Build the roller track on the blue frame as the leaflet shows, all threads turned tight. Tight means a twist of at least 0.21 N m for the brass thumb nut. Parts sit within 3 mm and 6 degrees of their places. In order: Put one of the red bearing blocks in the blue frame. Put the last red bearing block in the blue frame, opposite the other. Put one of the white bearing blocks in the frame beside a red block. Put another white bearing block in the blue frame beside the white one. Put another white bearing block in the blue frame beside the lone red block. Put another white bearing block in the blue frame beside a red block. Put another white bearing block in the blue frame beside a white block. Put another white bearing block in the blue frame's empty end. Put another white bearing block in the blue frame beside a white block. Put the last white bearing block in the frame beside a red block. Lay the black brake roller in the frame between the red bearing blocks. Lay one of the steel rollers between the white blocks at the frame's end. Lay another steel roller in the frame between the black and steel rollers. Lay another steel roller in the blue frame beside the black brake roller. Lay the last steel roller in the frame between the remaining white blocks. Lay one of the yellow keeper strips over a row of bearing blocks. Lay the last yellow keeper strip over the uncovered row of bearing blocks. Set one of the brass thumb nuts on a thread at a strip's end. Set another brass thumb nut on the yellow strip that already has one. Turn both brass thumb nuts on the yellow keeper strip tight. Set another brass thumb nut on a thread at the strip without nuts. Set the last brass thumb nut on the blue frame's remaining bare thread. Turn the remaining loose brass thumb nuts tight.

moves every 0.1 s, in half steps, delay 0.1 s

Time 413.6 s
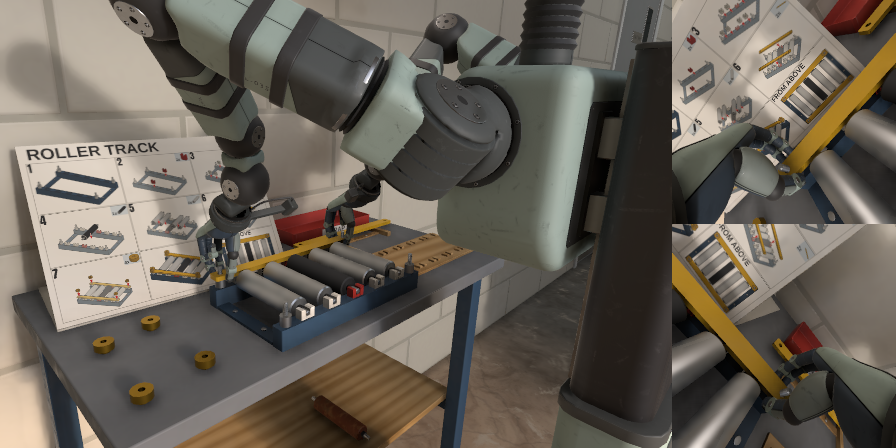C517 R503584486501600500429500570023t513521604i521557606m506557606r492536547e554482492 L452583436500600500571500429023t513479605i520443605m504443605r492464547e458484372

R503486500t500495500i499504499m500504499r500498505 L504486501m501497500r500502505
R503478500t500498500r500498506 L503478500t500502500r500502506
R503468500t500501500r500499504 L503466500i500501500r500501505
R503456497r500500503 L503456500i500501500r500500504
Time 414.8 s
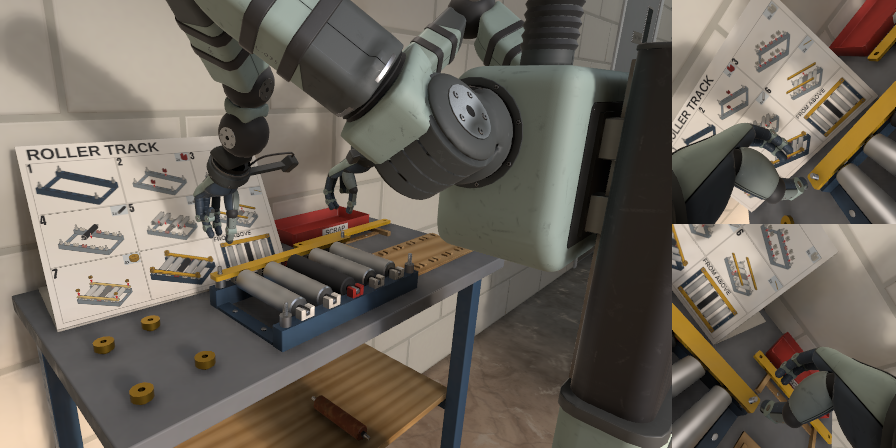C517 R503566486501600500429500570031t513518604i520562605m506562605r492534555e564471490 L452565436500600500571500429031t512483605i520439605m505439605r492466555e465473365

hold
hold
hold
R501498499
L504500501
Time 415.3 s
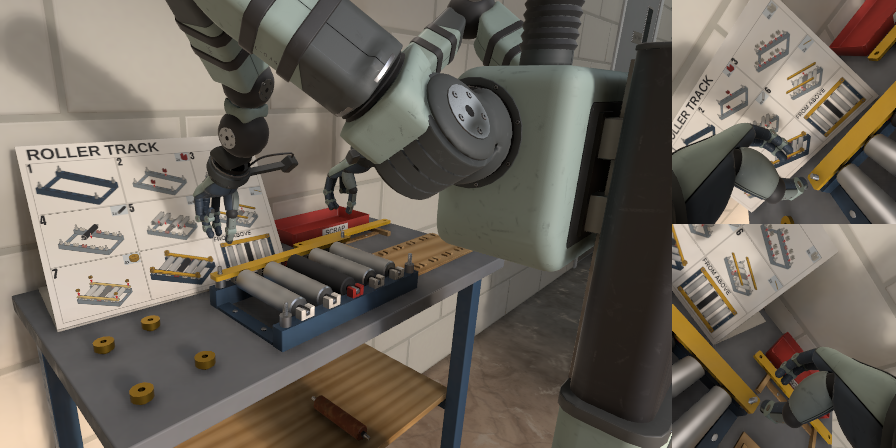C517 R503566486501600500429501570031t513518604i520562605m506562605r492534555e564471490 L452566436500600500571500429031t512483605i520439605m505439605r492466555e465473365

hold
L504498501
hold
hold
hold
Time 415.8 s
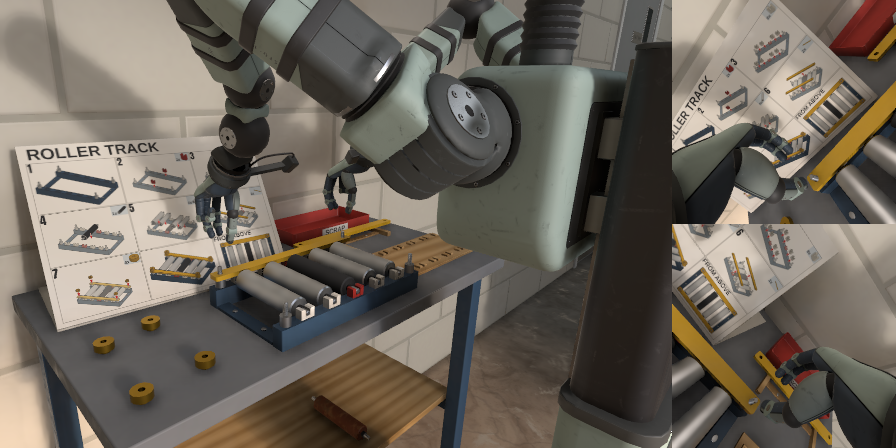C517 R503566486501600500429500570031t513518604i520562605m506562605r492534555e564471490 L452566437500600500571500429031t512483605i520439605m505439605r492466555e465473366

B498497500
B491489500
B481478500
B471467500
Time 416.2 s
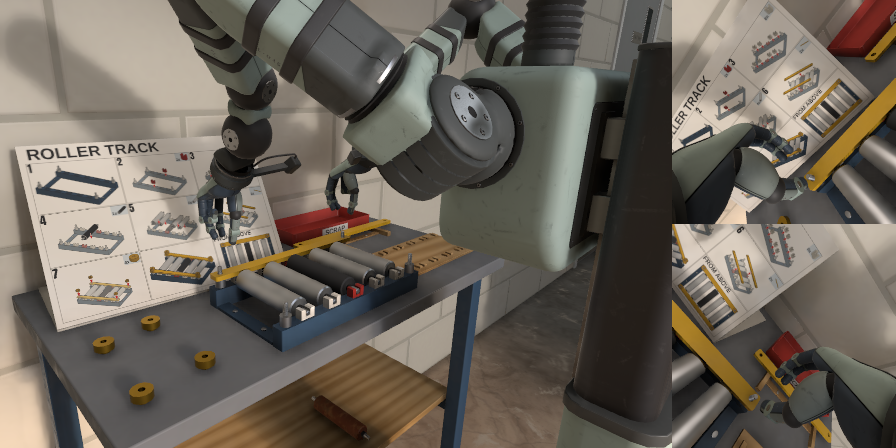C517 R507567487501600500429501570031t513518604i520562605m506562605r492534555e569471491 L457567437501600500571500429031t512483605i520439605m505439605r492466555e471473366

B464459500
B461455500
B462455500
B466460500
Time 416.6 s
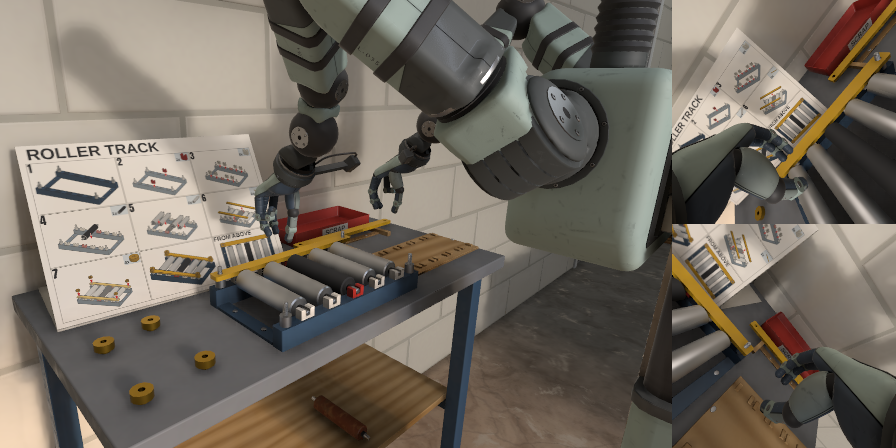C517 R531566488500600500429500570031t513518604i520562605m506562605r492534555e587471492 L480565439499600500571500429031t512483605i520439605m505439605r492466555e488473368

B472468500
B481478500
B491490500
hold
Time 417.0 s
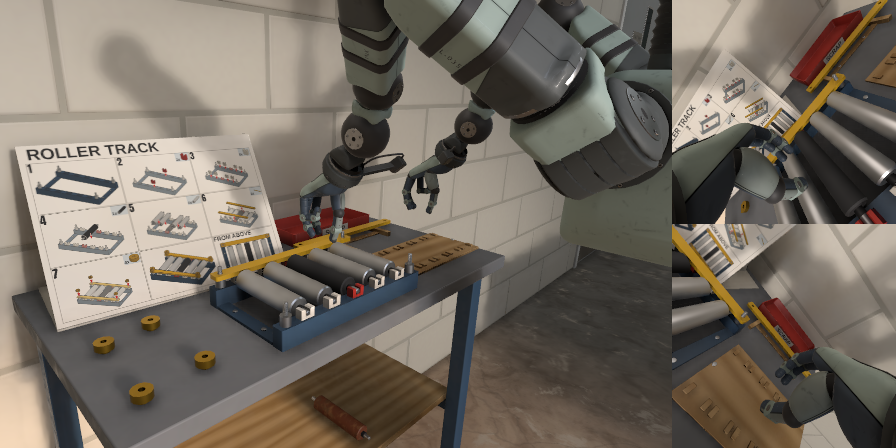C517 R546566490500600500429500570031t513518604i520562605m506562605r492534555e605471494 L496565440500600500571500429031t512483605i520439605m505439605r492466555e506473369

hold
hold
hold
hold
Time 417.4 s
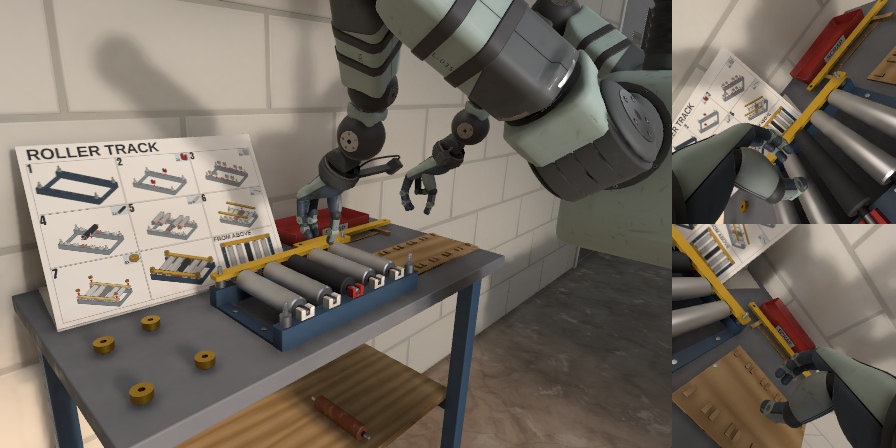C517 R544566489501600500429501570031t513518604i520562605m506562605r492534555e606471494 L494566440500600500571500429031t512483605i520439605m505439605r492466555e507473369

hold
hold
R500500500
hold
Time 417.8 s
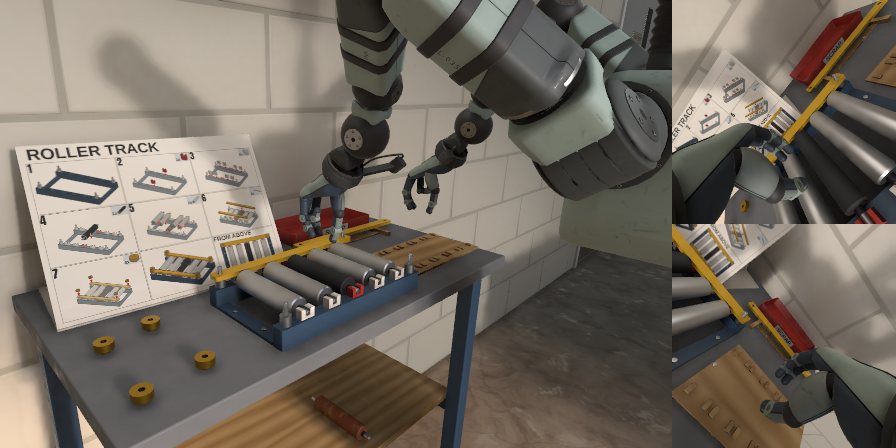C517 R545566490501600500429500570031t513518604i520562605m506562605r492534555e606471493 L495566440500600500571500429031t512483605i520439605m505439605r492466555e507473369

hold
R503500508t499496500i500504500m500504500 L501498510t500503500i500497500m500497500
R500502523t499492500i500507500m500507500 L500498525t500506500i500493500m500493500
R497506540t500489500i500510500m500510500 L496500549t500509500i500490500m500490500
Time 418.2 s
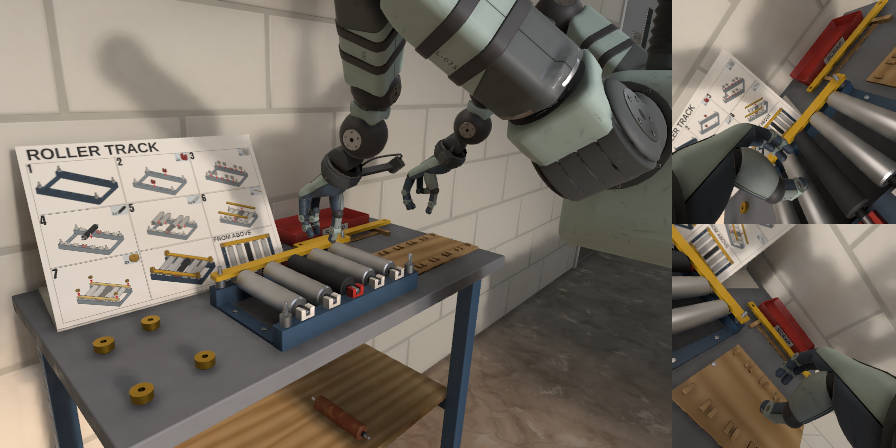C517 R545566491501600500429500570038t513515604i520565605m506565605r492534555e607472495 L494566442500600500571500429036t512485605i520436605m505436606r492466555e507473371

R494508554t500488500i500511500m500511500 L491502574t500511500i500489500m500489500
R493510569t500489500i500511500m500511500 L489504596t500512500i500489500m500489500
R490512581 L487504609i500492500m500492500
R490514589 L486504616
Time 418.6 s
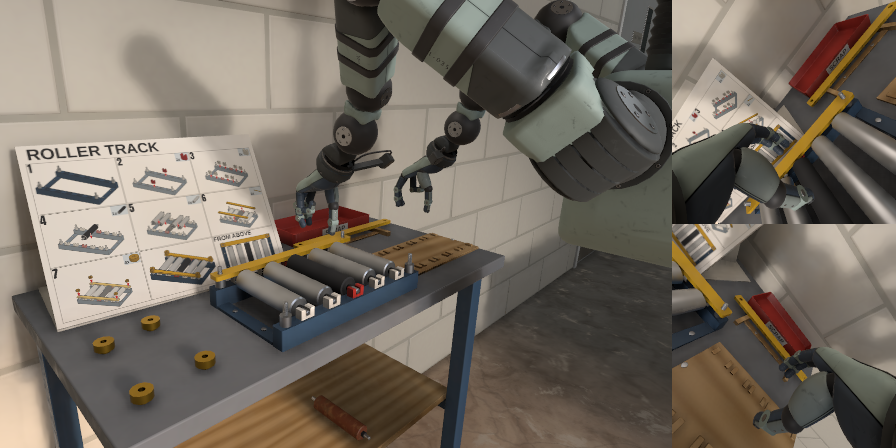C517 R543568505501600500429501570063t512502604i520577605m506577605r492534555e611476501 L492567461500600500571500429062t512498605i520423605m505423606r492466555e509474389

R489514593 L486502619
R489514596 L486502616
R487514598 L486506613
R487518595 L486520602
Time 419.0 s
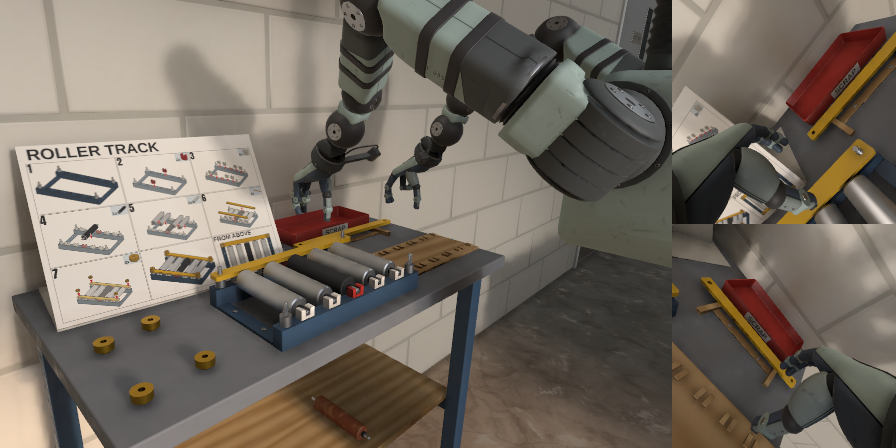C517 R540572526501600500429501570066t512500604i520579605m506579605r492534555e614482507 L488568486500600500571499429065t512500605i520422605m505422606r492466555e514481410

R487520592500502503500 L489532588501502501500
R490526581 L493540555
R490532566501500501500 L497542525
R493534547 L499542504
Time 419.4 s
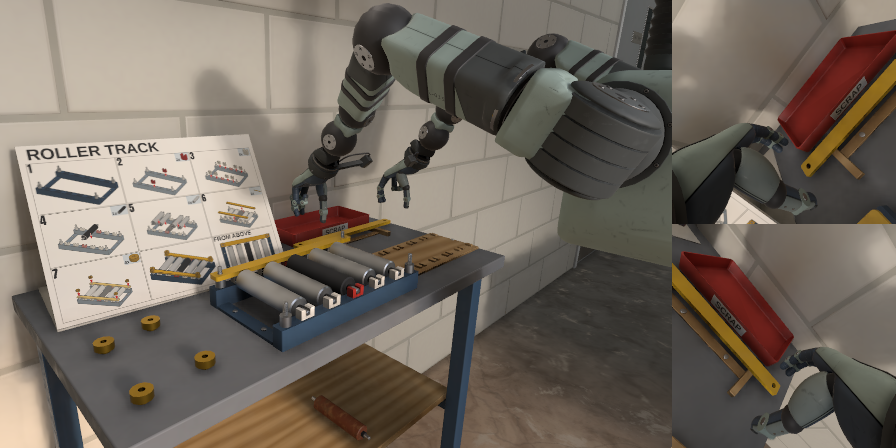C517 R537578544500600499429500571066t512500604i520579605m506579605r492534555e612490510 L487576499500600499570499429065t512500605i520422605m505422606r492466555e517491422

R496534530 L500542497
R499530516 L500536494
R500522506 L500526497
R501510499 L500514497
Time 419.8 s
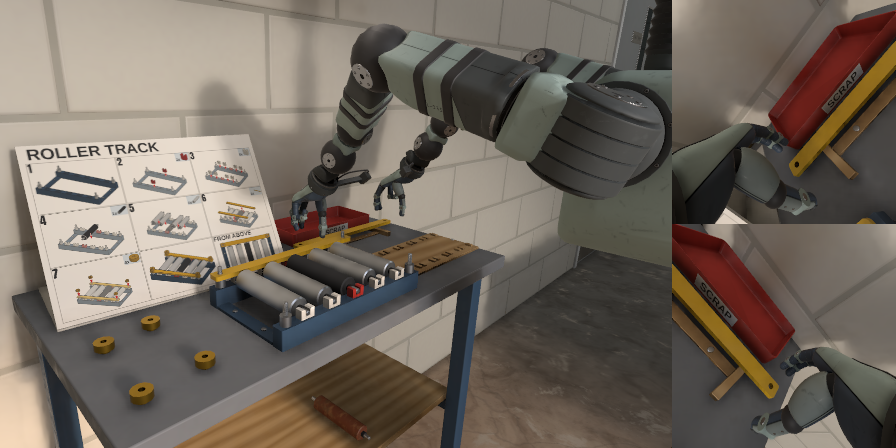C517 R537584548500600500429500571066t512500604i520579605m506579605r492534555e610495511 L486583499500600500570500429065t512500605i520422605m505422606r492466555e517496423

hold
R501498496
hold
hold
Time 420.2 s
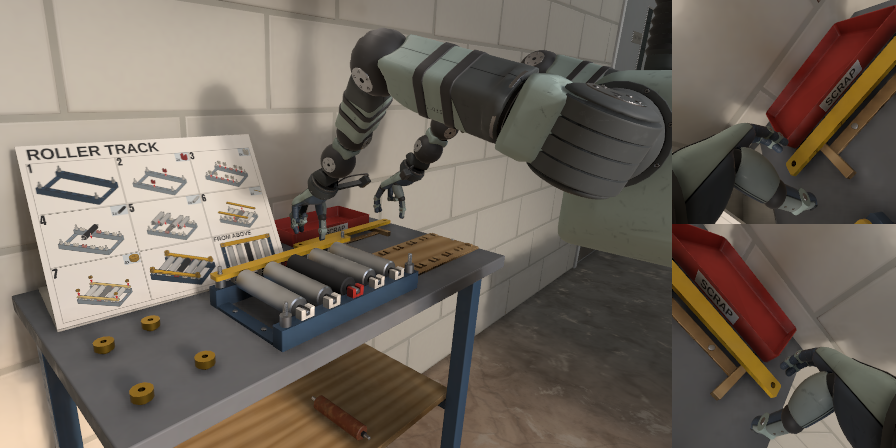C517 R537585548500600500429500571066t512500604i520579605m506579605r492534555e610496511 L486585499500600500570500429065t512500605i520422605m505422606r492466555e517497424

hold
hold
hold
L499498496
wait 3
R500504497 L501506496
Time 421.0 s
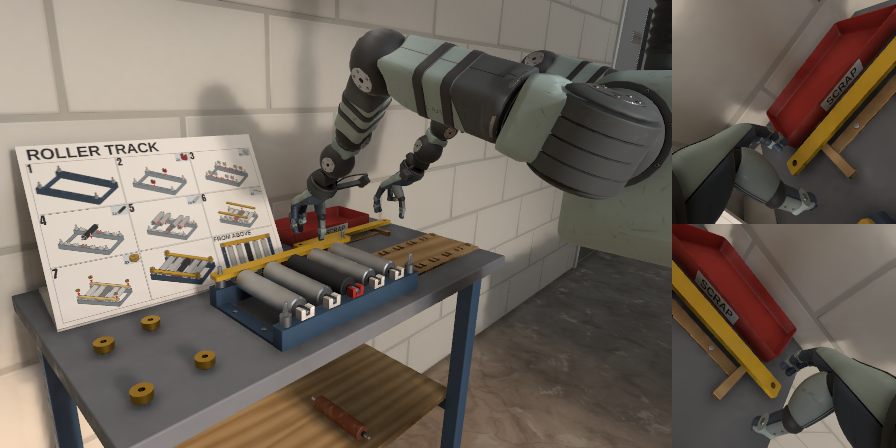C517 R537585548500600500429500571066t512500604i520579605m506579605r492534555e610496511 L486585499500600500570500429065t512500605i520422605m505422606r492466555e516497423

R499512496 L501516496
R500524494e493526504 L500528494
R500532494 L499534496
R500528497 L501530496
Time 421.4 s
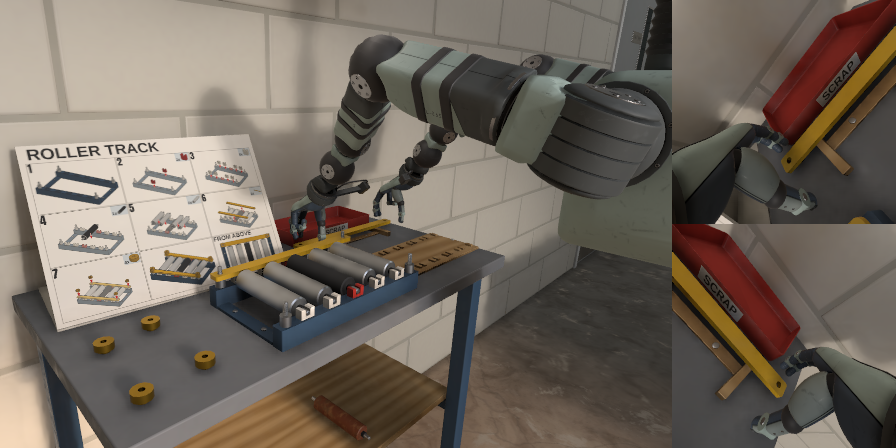C517 R536590548500600500429500571066t512500604i520579605m506579605r492534555e609500512 L486590498500600500570500429065t512500605i520422605m505422606r492466555e516500424

R500518497 L503520497
L503508497
R501502496
hold
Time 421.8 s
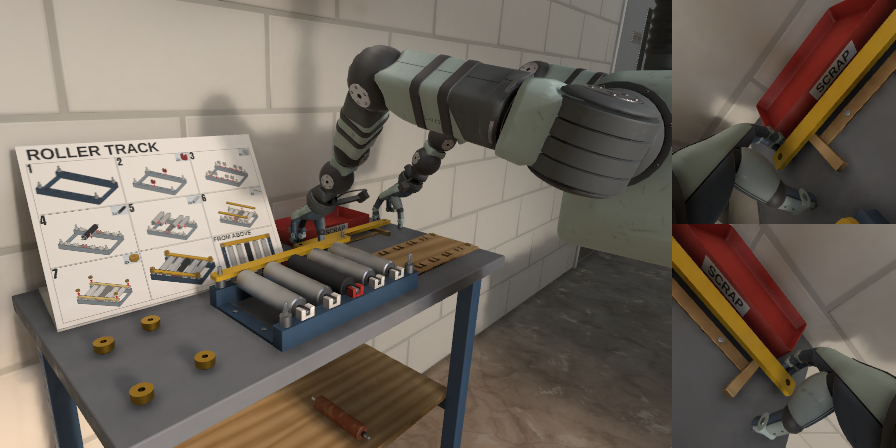C517 R536592548500600500429500571066t512500604i520579605m506579605r492534555e608501512 L486593498500600500570500429065t512500605i520422605m505421606r492466555e516502425

Lm501500499
R501498499
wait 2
R504498499
hold
Lm500499501
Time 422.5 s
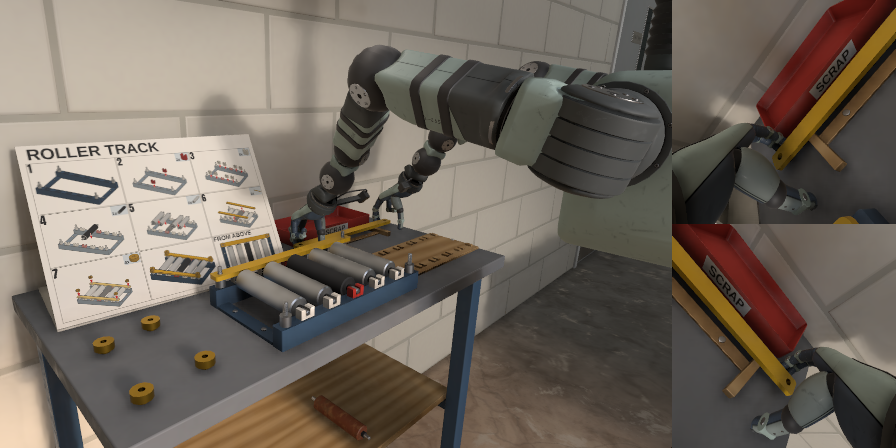C517 R536592548500600500429500571066t512500604i520579605m506579605r492534555e608501512 L486593498500600500570500429065t512500605i520422605m506422605r492466555e516502425

R501498499
hold
Rt500504500i500495500m500496500 Lt500497500i500504500m500504500
Rt500508500i500491500m500493500 Lt500493500i500508500m500508500
Rt500511500i500489500m500490500 Lt500490500i500511500m500511500
Rt500512500i500488500m500489500 Lt500489500i500512500m500512500
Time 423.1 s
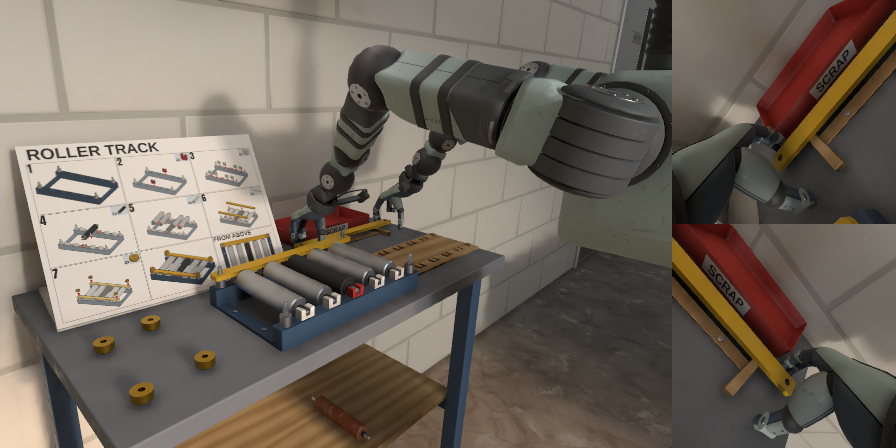C517 R536592548500600500429500571056t512505604i520573605m506574605r492534555e608501512 L486593498500600500570500429057t512496605i520426605m505426606r492466555e516502425

Rt500512500i500488500m500488500 Lt500489500i500512500m500512500
Rt500511500i500488500m500488500 Lt500490500i500512500m500512500
Rt500510500i500489500m500488500 Lt500490500i500512500m500511500
Rt500509500i500490500m500489500 Lt500490500i500511500m500508500
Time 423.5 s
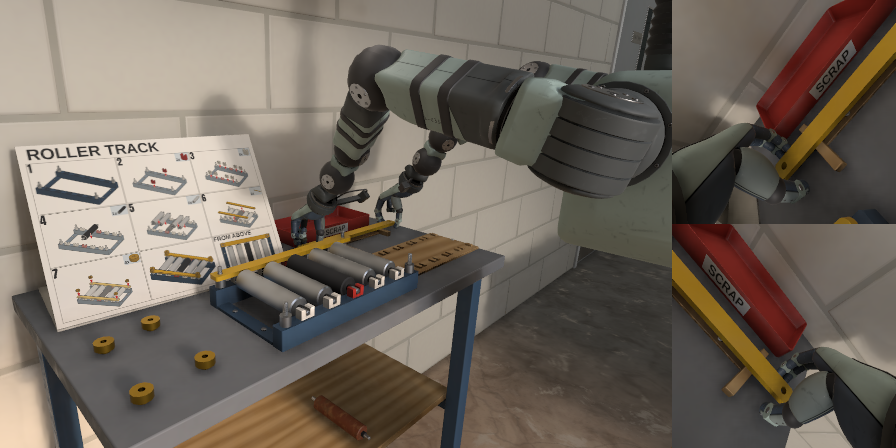C517 R536592548500600500429500571029t512518604i520559605m506560605r492534555e608501512 L486593498500600500570500429030t512484605i520441605m505440606r492466555e516502425

Rt500508500i500496500m500495500 Lt500490500i500505500m500506500
Rt501504499 Lt500500499i500501500m500501500
Rt502517494i499493497m499493496r500500498 Lt501488496i499507498m500506497r500500499
Rt503528488i498486495m499487493 Lt503476491i498513495m499512494r500500497
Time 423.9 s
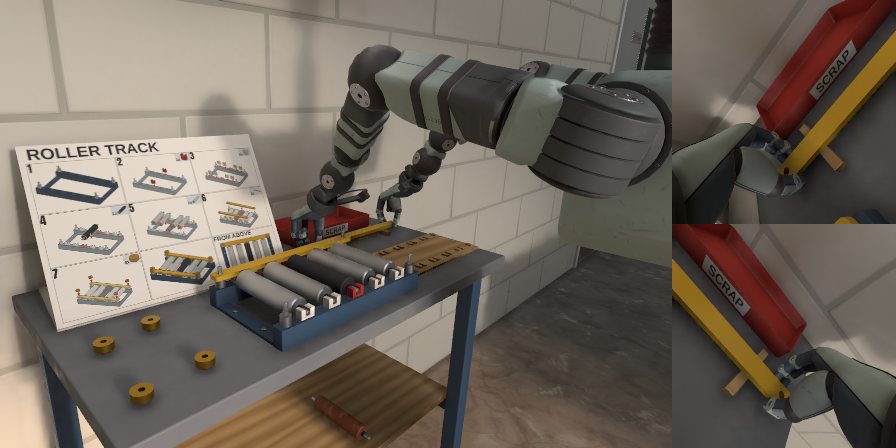C517 R536592548500600500429500571021t513522605i520555606m506555606r492534555e608501512 L486593498500600500570500429021t512479605i520445606m505445606r492466555e516502425

Rt504531486i498484494m499485492r500500497 Lt504468486i497517493m499516492
Rt504531486i497483494m499484493
R501492499r500500498 L500492497t504468486i497517494m499516493r500500498
R501484499r500500498 L500484497i497517493r500500498
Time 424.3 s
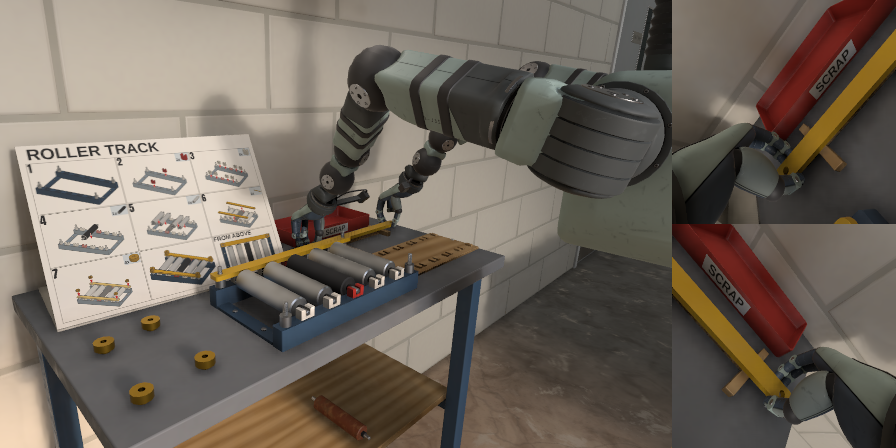C517 R536592548500600500429500571018t513524604i520554605m506554605r492534552e608501512 L486593498500600500570500429018t512477604i520447605m505447605r492466552e516502425

R501478499r500500498 L500478497r500500498
R503476497 L501476496e496496496
R503480497r500500498 L500480497r500500498
R501488499
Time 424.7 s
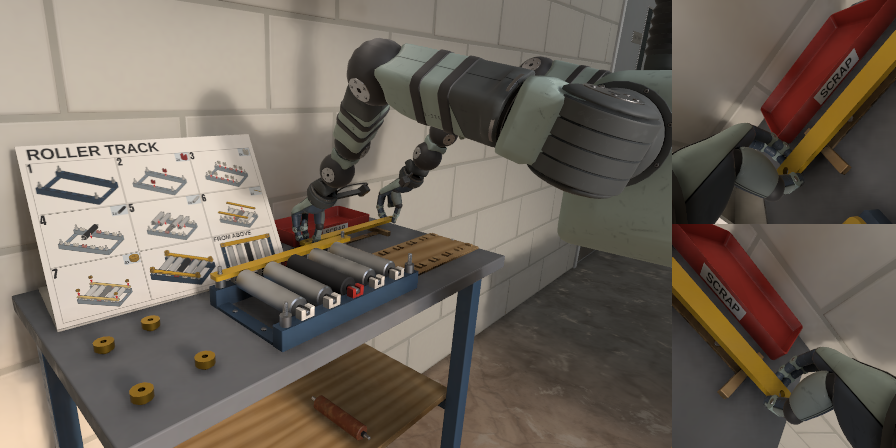C517 R536588548500600500429500571018t513524604i519554605m505555605r492534550e609498512 L486589498500600500570500429018t512477604i518447605m504447605r492466550e515500423

hold
Rt503530486r500501499 Lt504469487r500499498
hold
hold
R503484497m499483492r500501499 L501484496
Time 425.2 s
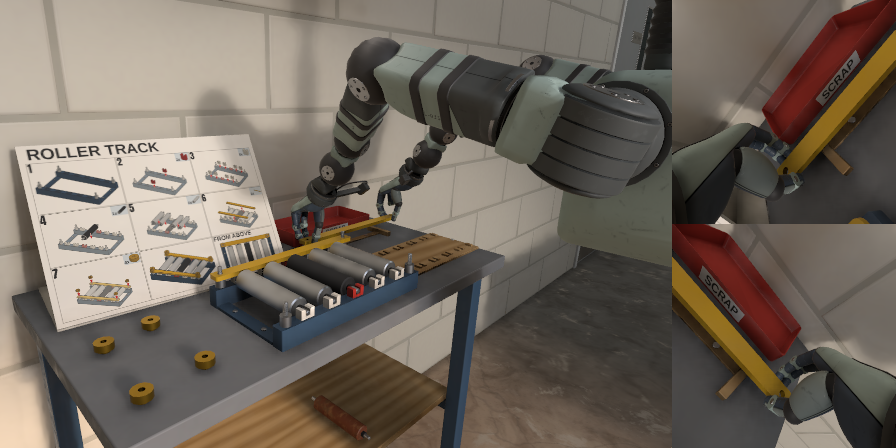C517 R536588548500600500429500571018t513524604i519555605m505555605r492534548e609498512 L486588499500600500570500429018t512477604i518447605m504447605r492465548e515500424

R501468499 L501468496r500499499
R501452499 L501452496
R503442497 L500444494
R503442494 L499444493
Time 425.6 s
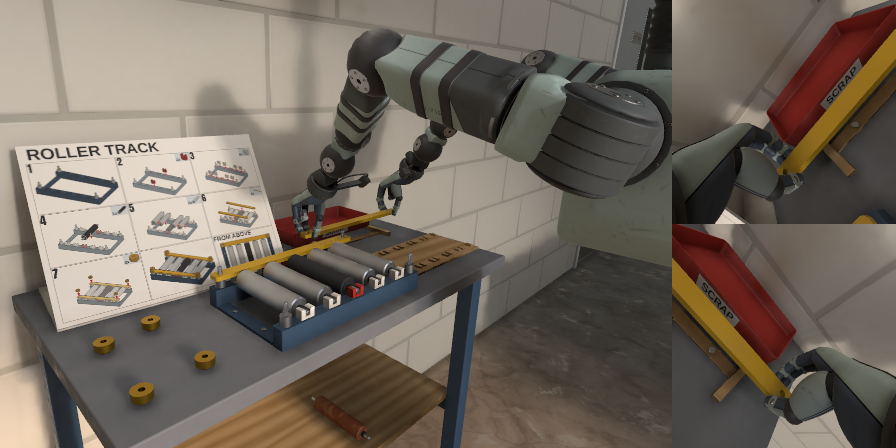C517 R536583548500600500429500571018t512524604i519554605m506555605r492535547e610495511 L486583499500600500570500429018t511477604i518447605m504447605r492464547e516496422

R501448487 L499448484
R500454460 L499452459
R500456432 L499456431
R499468408 L497470407
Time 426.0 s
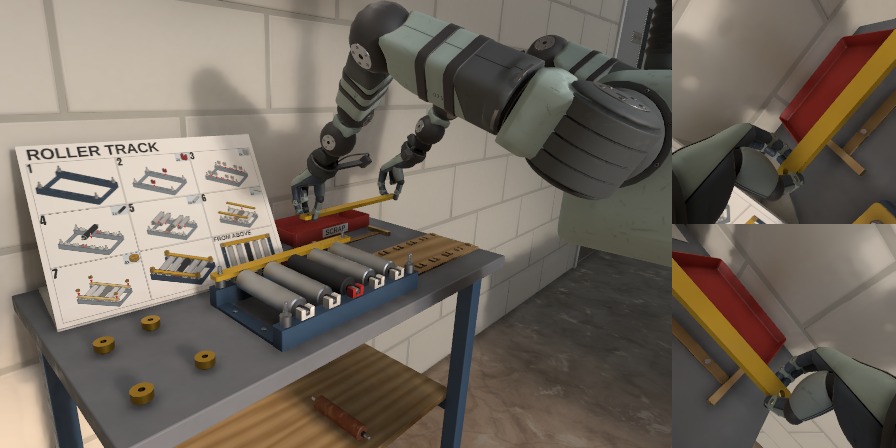C517 R536571543500600500429500571018t512524604i519554605m506555605r492535547e613485508 L486571493500600500570500429018t511477604i518447605m504447605r492464547e514485414

R499484397e490478482 L497486393
R499496394 L497496390
R500500395 L497498393t503470487i499517494
R500500395 L499498394
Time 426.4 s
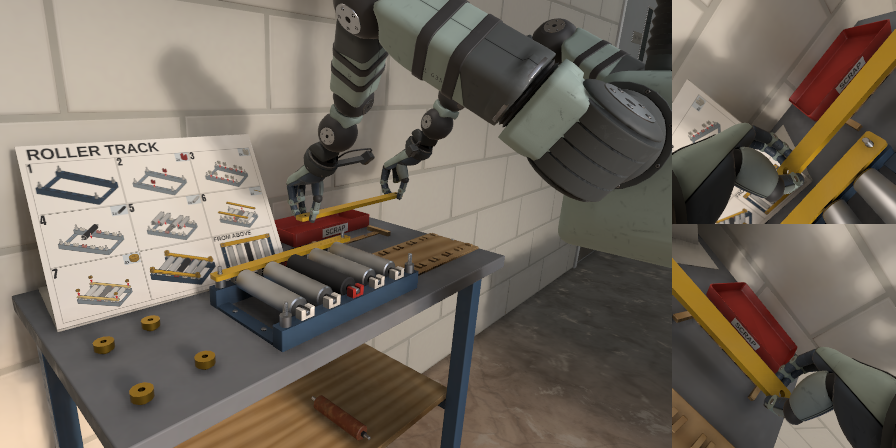C517 R536568522500600500429500571018t512524604i519554605m506555605r492535547e611480504 L485568472500600501570501429018t511477604i518447605m504447605r492464547e508478396

R500498395 L499498391
R500498395 L499498391e480498401
R502498394 L499500391e485506397
R500498395 L499500391t502471488i499516494m501515493e492510393
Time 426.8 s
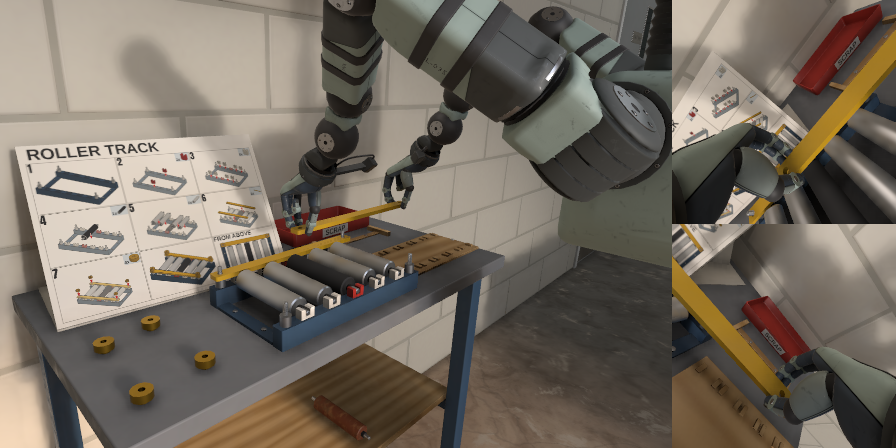C517 R535568503500600500429500571018t512524604i519554605m506555605r492535547e605477498 L485568453500600501570501429018t511477604i519447606m504447605r492464547e506476380

R500500395 L500498393t502472489e499516388
R502500397 L499498394m500514493e506526381
R502500400 L500498398t502473489i498515494e513538380
R501498419 L503500418t501473490m499513494
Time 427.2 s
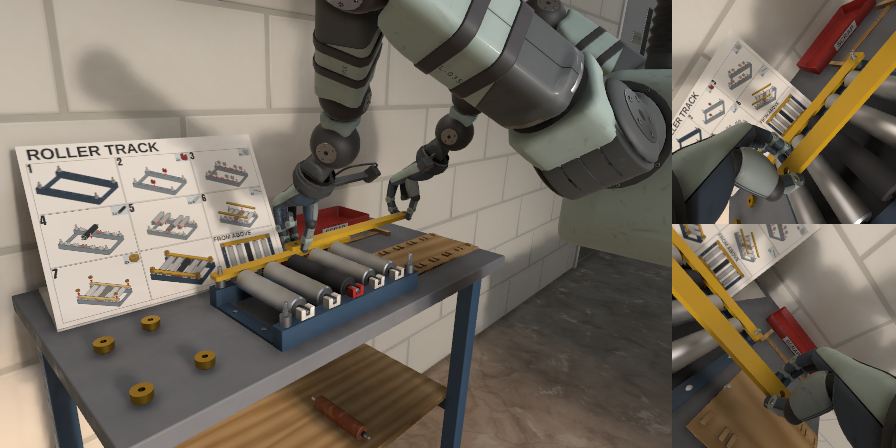C517 R535568480500600500429500571018t512524604i519554605m506554605r492535547e595474486 L484568431500600500570500429018t512477604i520447606m506447605r492464547e505479356

R503500441501500499500 L503500441
R503502455 L501500453
R501502456 L501500456t501474490i497514495e507590425
R501508456 L503506458500500500500e500658421
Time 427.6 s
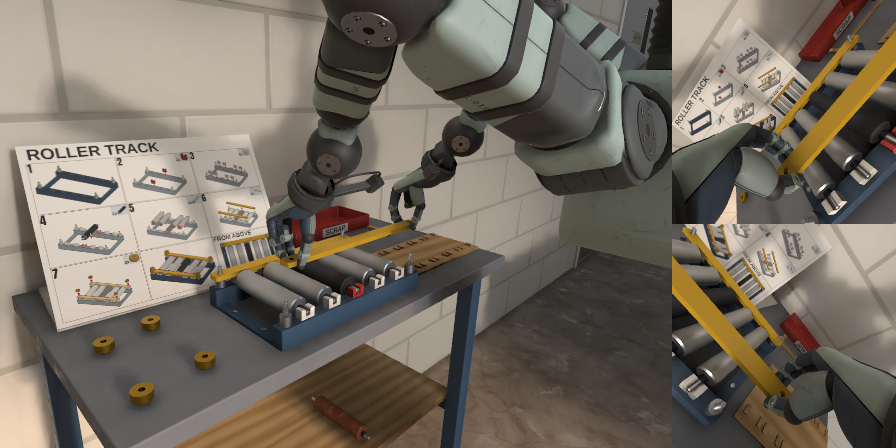C517 R535569465500600501429500571018t512524604i519554605m506554605r492535547e588474474 L484569415500600500570500429018t512478604i521447605m507447605r492464547e509493333

R501516456 L501516459
R500522458 L500520460t502473489m498513494
R503524466 L501522467e521622484
R503524480e479528490 L504526479499500501500e521564487
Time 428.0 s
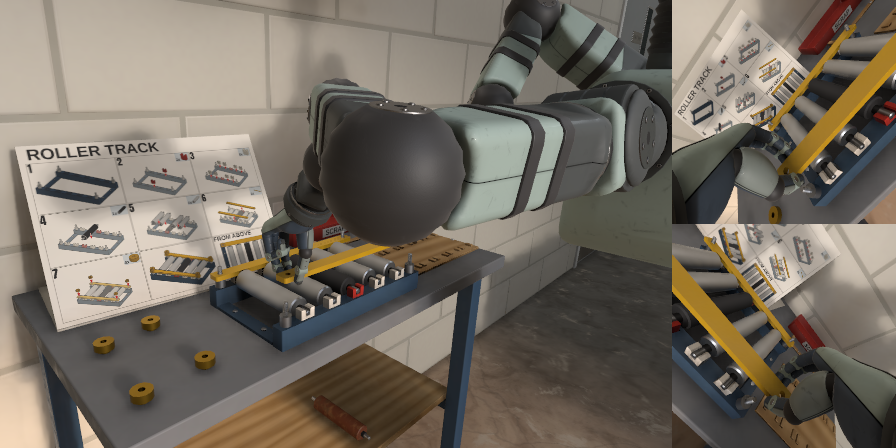C517 R535573456501600501429500571018t512524604i519554605m506554605r492535547e583476468 L484573407501600501571500429018t512478604i520447605m506447605r492464547e511528325

R503522492e482530504 L506522489t502472489i498515494m499514494e514522489
L504510496
R503504500 Lt503472489
hold
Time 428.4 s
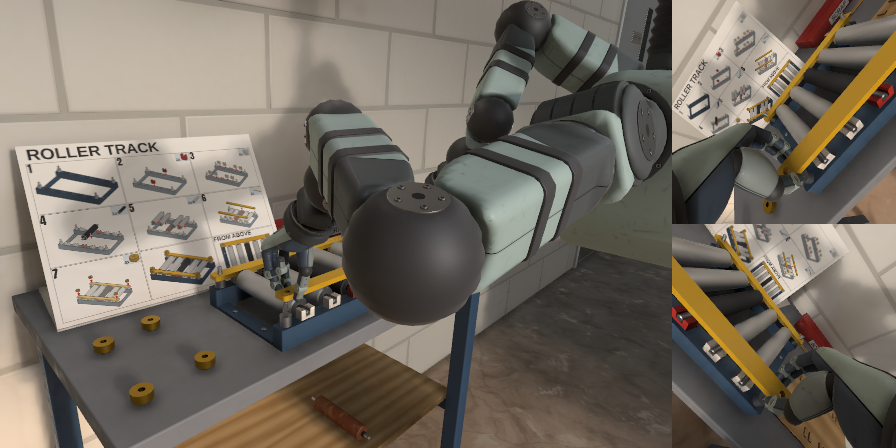C517 R535576454500600500429500571018t512524604i519554605m506554605r492535547e581480468 L484577404500600500571500429018t512478604i520447605m505447605r492464547e513531323

hold
hold
hold
hold
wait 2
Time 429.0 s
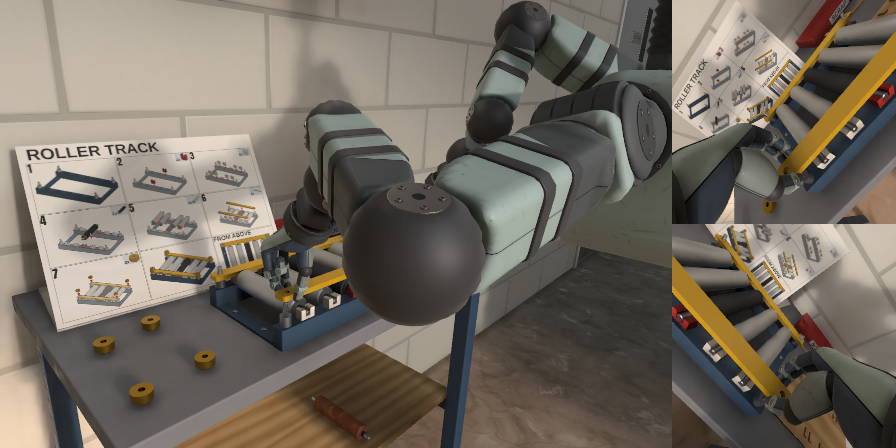C517 R535576454501600500429500571018t512524604i519554605m506554605r492535547e581480468 L484577404500600500571500429018t512478604i520447605m505447605r492464547e513531323

R504498501 L504496501
hold
hold
hold
R503504500 L501504501
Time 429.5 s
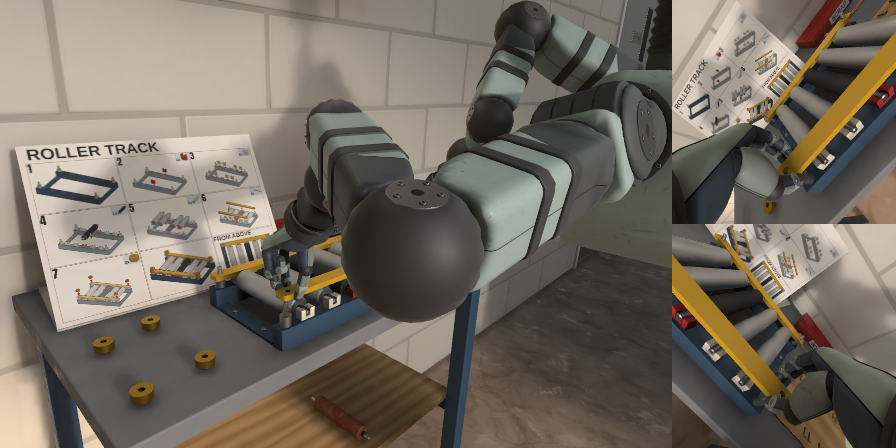C517 R535576454500600500429500571018t512524604i519554605m506554605r492535547e581480468 L484576405500600500571500429018t512478604i520447605m505447605r492464547e513530323

R501508499 L501508501e501500496
R501512499 L503510500e503498494
R501512499 L503510500e503498494
R503516500 L503514500e503496497
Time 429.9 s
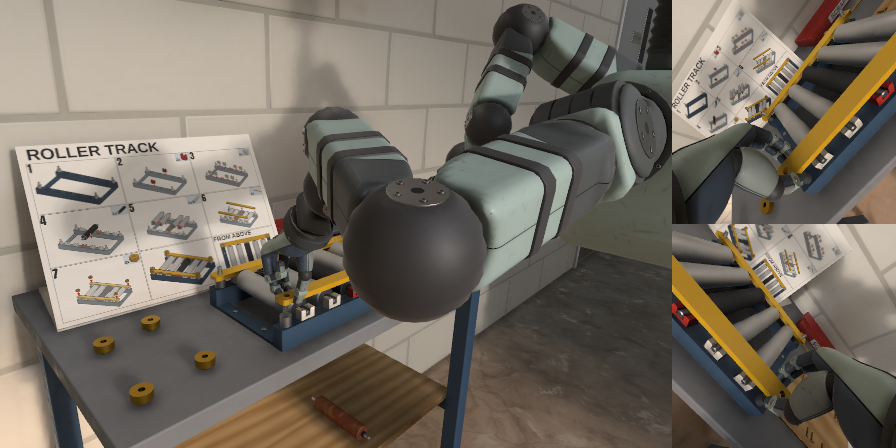C517 R534579454501600501429500571018t512524604i519554605m506554605r492535547e580482468 L484579404500600500571500429018t512478604i520447605m505447605r492464547e514530323

R503520500 L503518500e504500496
R503520500e489522503 L504520501e504502496
R503518500e490524507 L504518501e504502496
Re494518506 Le503500497
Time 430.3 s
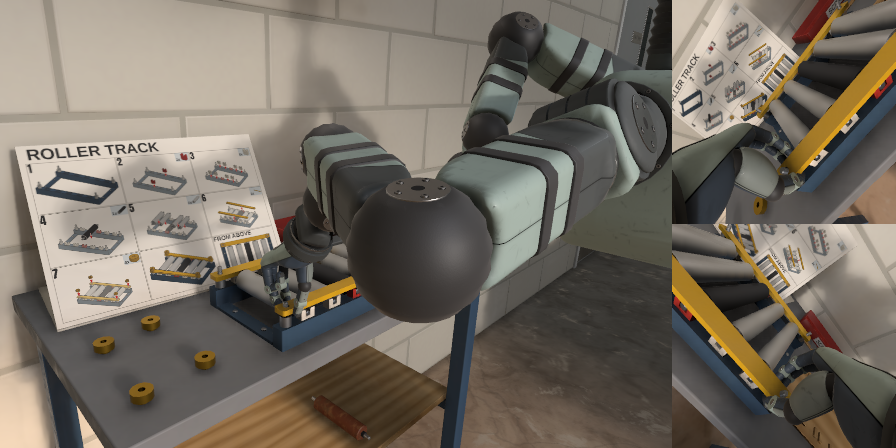C517 R535583454501600500429500571018t512524604i519554605m506554605r492535547e578485468 L484583404500600500571500429018t511478604i520447605m505447605r492464547e514529322

R504502501
hold
hold
hold
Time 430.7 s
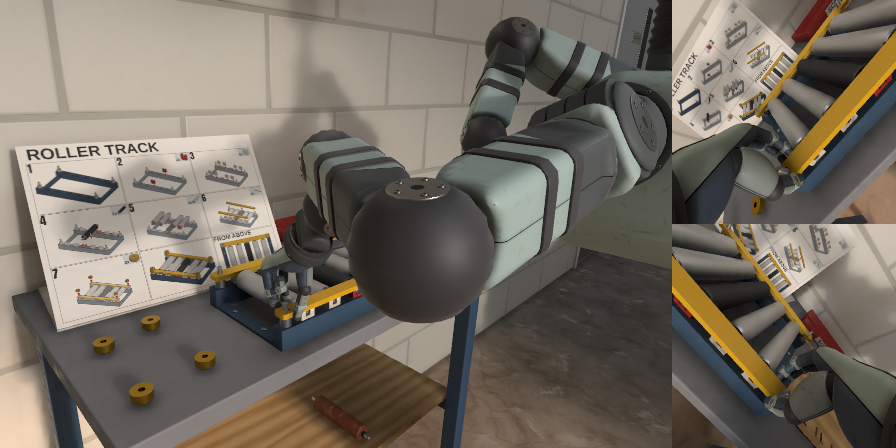C517 R534583454500600501429500571018t512524604i519554605m506554605r492535547e578487469 L484584404500600500571500429018t512478604i520447605m505447605r492464547e514529322

R503502500t501516495i500491497m499491496 L504500501t501485496i499508498m500507497
Rt499500500i500499500m500499500 Lt501500500i500501500m500501500e500496497
Rt500499500i500501500m500501500 Lt500501500i500499500m500499500
Le499490499
Rt500500499i499501500m500501500 L503498500t500500499i500499500m500499500
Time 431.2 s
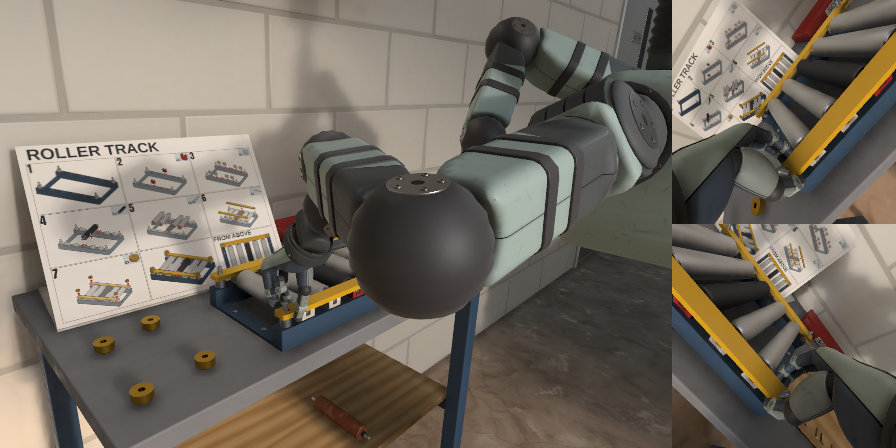C517 R534584454500600501429500571022t512521604i519555605m506555605r492535547e578487469 L484584405500600500571500429021t511480605i520446606m505446606r492464547e514529322

R504498499i500501500m500501500 Li500498500m500499500
Rt500496500i500505500m500505500 L503496500t500504500i500494500m500495500
R503494500t501495501i500507500m500506500r500499504 L503494500t501505500i500492499m500493499r500501504
R501486501t501496501i501505500 L503488500t501503501i500494500m500495500
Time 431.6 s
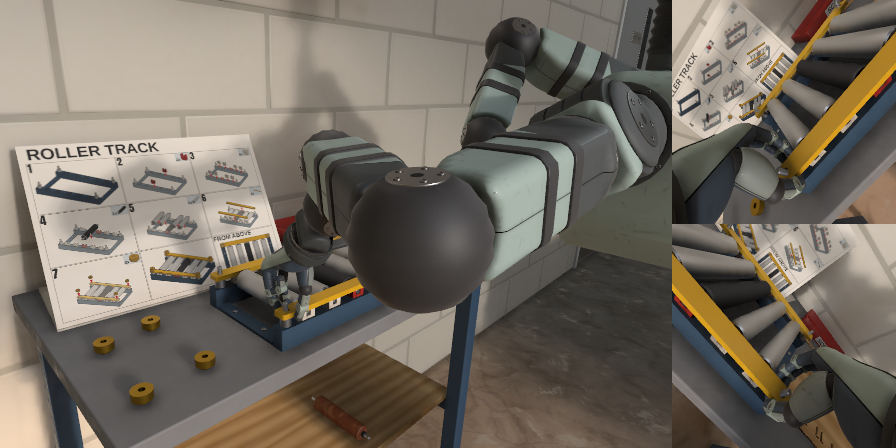C517 R535584454501600500429500571026t512520604i519558605m506559605r492535547e578487469 L484584405500600500571500429026t511482604i520442606m505443606r492464547e514528322

R503476500t501499500i501501500m500502500r500499505 L501478499t501500500i500498500r500501504
R503468500r500499505 L501466499r500501505
R504460501m500499500 L504456499
R511452508 L503450500r500501504
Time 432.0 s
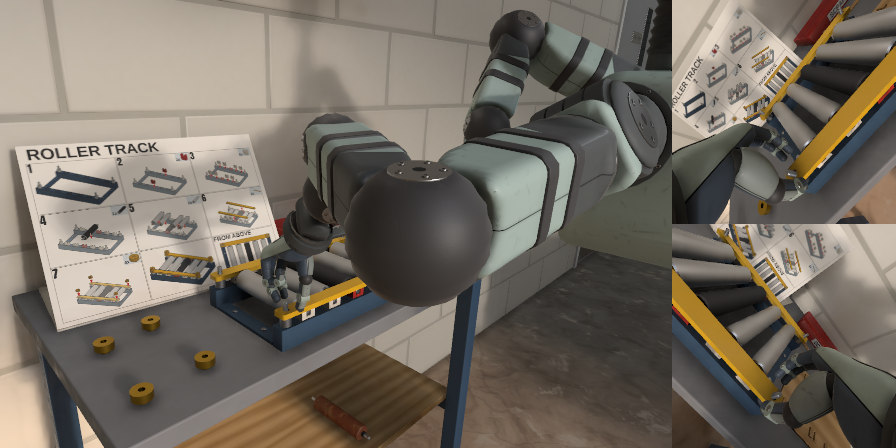C517 R535577454501600500429500571031t513517604i520561605m506562605r492534554e580482470 L484577405500600500571500429031t512483604i520439605m505439606r492466553e513526322

R523448520500496500500 L503450500r500500502
R544450544499492501500 L503450500
R564454567499490501500 L504454501
R579464582500488500500e589470595 L504470501
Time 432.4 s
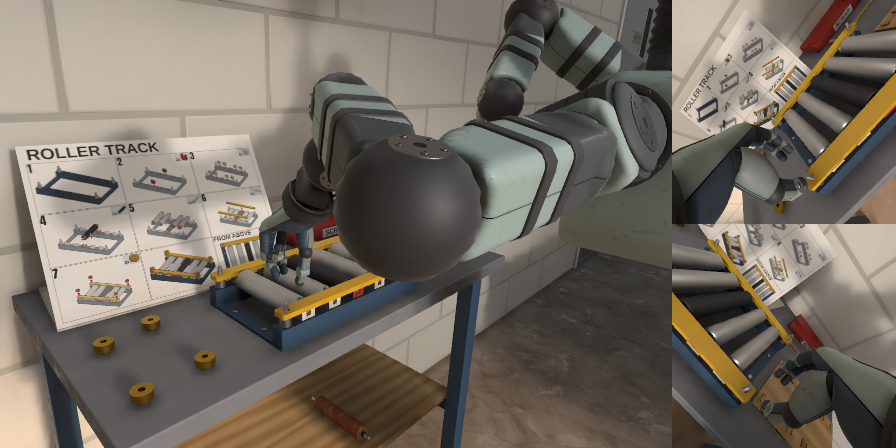C517 R542567463500600500426500567031t513518604i520561605m506561605r492534555e591473480 L484567404500600500571500429031t512483604i520439605m505439606r492466555e512522323

R583472589500484500500
R578478595500484500500
R569476598500486500500
R569478598499486499500e657530592
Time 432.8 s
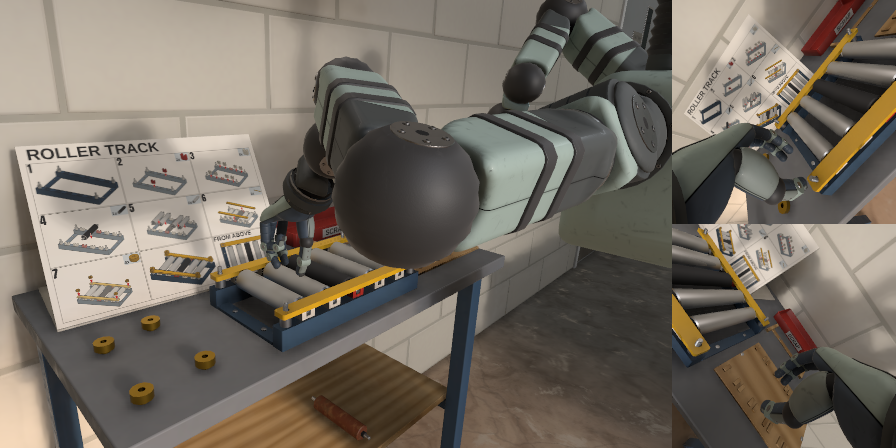C517 R557562480500600500420499560031t513518604i520561605m506561605r492534555e610471496 L484566405500600500571500429031t512483604i520439605m505439606r492466555e512521324

R573478596500486500500e672548579
R582478593500486500500
R588478588500486500500
R592478584500486500500
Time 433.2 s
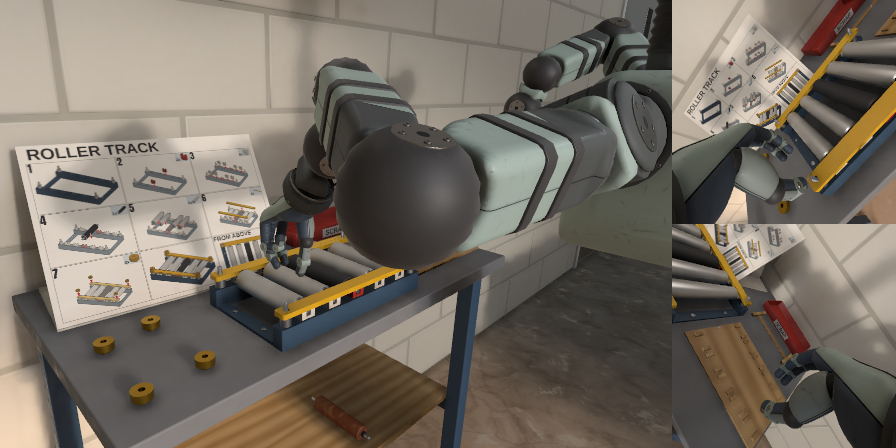C517 R572558501500600500414500551031t513518604i520561605m506561605r492534555e645480512 L484566405500600500571500429031t512483604i520439605m505439606r492466555e512521323

R595478578500484500500
R596478574501484499500
R595478569501484499500
R582480565500486500500
